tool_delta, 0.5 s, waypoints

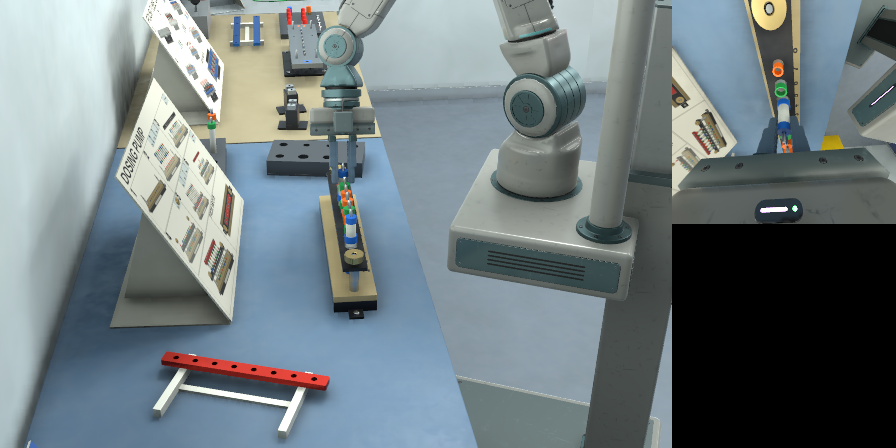R 4 709 1473, 1 93 -38, 100 1 6, 17. Base. Camera 844, -1 48 88, 100 1 0

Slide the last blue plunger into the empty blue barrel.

R506502513500500500483 B500500500
